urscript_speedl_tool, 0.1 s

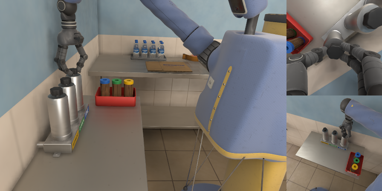R -304 275 929, 1 100 0, -67 1 -74, 29, tips 0 -27 176, 15 25 177, -15 25 177. Base. Camera 511, 2 39 92, 100 -5 0

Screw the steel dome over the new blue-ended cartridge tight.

speedl(in_tool([0.004, -0.003, 0.002, -0.02, -0.02, 1.86]), a=5)
rq_move(230)
set_thumb([0.000, 0.000, 0.000])
set_index([0.000, 0.000, 0.000])
set_middle([0.000, 0.000, 0.000])
set_base([0.000, 0.000, 0.00])
